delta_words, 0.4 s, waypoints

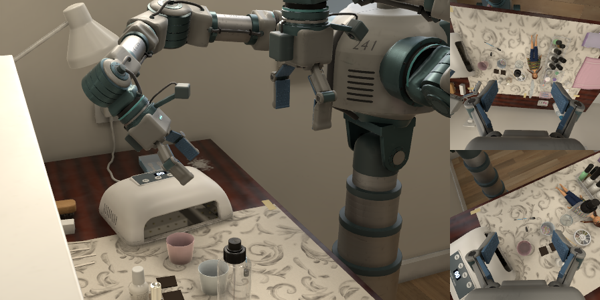R -60 432 976, 67 74 -2, -5 1 -100, 96. L 109 273 799, 0 100 0, 43 0 -90, 96. Camera 635, 0 38 93, 100 0 0

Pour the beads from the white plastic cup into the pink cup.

R right 16 down 71 near 55 tipnear 2 cw 8 tipright 12 close 26 L up 1 tipaway 0
